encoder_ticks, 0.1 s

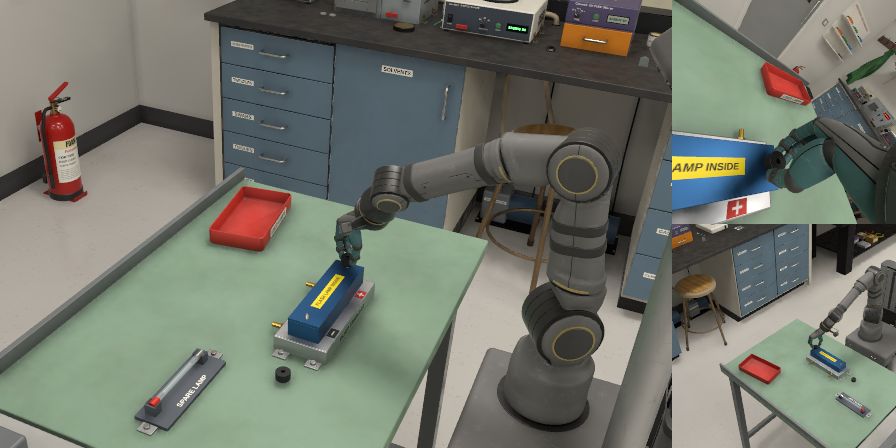R joints -28 -3 -34 122 -38 35 60, 455 -95 88, -1 1 -100, 76 -64 -1, 17, tips 13 24 104, 19 54 106, 4 51 105. Torso joints 468. Base. Camera 43 1015 842, 32 -80 -50, -92 -40 5
1731,2015,1659,3436,1616,2445,2730,17,13,24,104,19,54,106,4,51,105,468,0,0,2048

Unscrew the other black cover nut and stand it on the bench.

1528,1950,1373,3454,1920,2324,2095,2,14,40,99,17,41,101,4,47,103,468,0,0,2048
